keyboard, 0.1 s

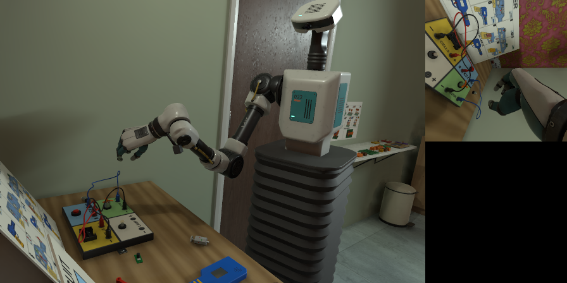R -262 289 929, -42 75 51, -81 -6 -58, 13, tips 15 27 125, 15 68 125, 6 43 74, -10 40 66, -22 40 59. Base. Camera 501, 2 22 97, 100 -7 0

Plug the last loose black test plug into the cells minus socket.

> w1
